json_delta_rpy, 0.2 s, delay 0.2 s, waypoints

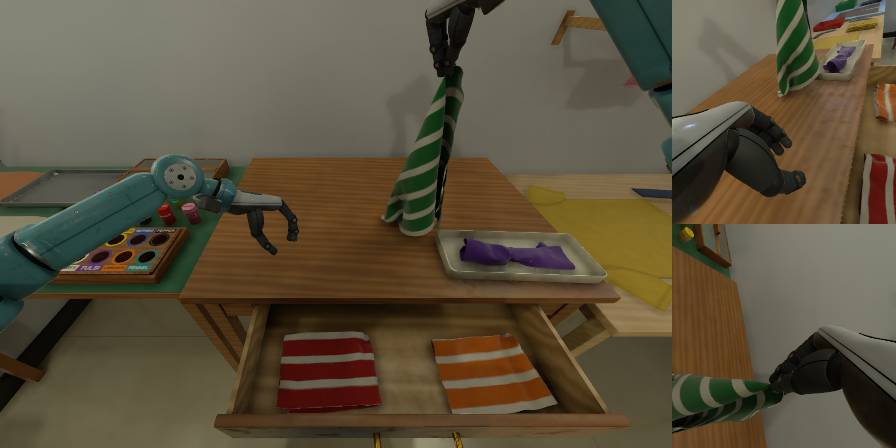R 655 -183 1225, 34 -28 -90, 82 55 14, 0, tips 14 45 125, 21 50 126, 3 48 126. L 540 114 928, -28 -32 -90, -76 65 0, 35, tips 15 -22 124, 21 -72 125, 4 -72 126. Base. Head 0 42. Camera 177 0 1307, 74 0 -67, 0 -100 0

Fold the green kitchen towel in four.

{"right": {"position": {"x": 0.1, "y": 42.1, "z": -5.0}, "rotation": {"roll": 0.4, "pitch": 0.2, "yaw": 0.0}, "thumb": {"thumb_x": 5.1, "thumb_y": 31.7, "thumb_z": -15.1}, "index": {"index_x": -2.6, "index_y": -21.5, "index_z": -10.8}, "middle": {"middle_x": 2.5, "middle_y": -10.9, "middle_z": -6.4}}, "left": {"position": {"x": -0.6, "y": 0.4, "z": -0.1}, "rotation": {"roll": 0.4, "pitch": -0.1, "yaw": 0.0}, "thumb": {"thumb_x": 0.1, "thumb_y": 0.2, "thumb_z": 0.0}, "index": {"index_x": 0.0, "index_y": 0.1, "index_z": 0.0}, "middle": {"middle_x": 0.0, "middle_y": 0.1, "middle_z": 0.0}}, "head": {"pan": 0.0, "tilt": 0.5}}
